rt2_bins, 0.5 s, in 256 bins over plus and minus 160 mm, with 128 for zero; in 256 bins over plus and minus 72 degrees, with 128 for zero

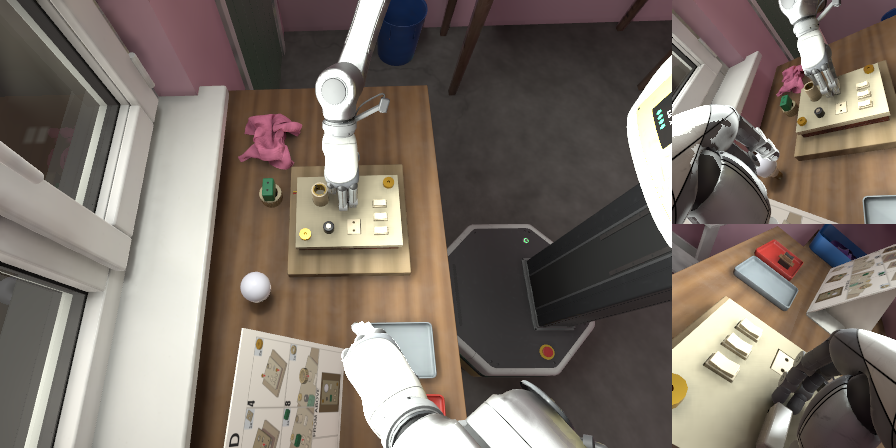R 573 -106 82, 0 0 -100, 2 100 0, 43, tips 14 21 133, 26 80 135, 7 80 135, -11 47 60. L 532 269 288, 0 0 -100, -50 86 0, 74, tips 9 10 133, 16 -112 134, 6 -47 80, -11 -43 71. Base. Camera 578 290 871, 2 -37 -93, -100 0 -3

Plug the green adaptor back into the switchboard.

0 128 128 133 128 128 127 128 128 129 128 128 127 128 128 127 128 128 126 134 128 128 128 128 128 128 73 128 128 128 128 128 128 128 128 128 128 128 128 128 128 128
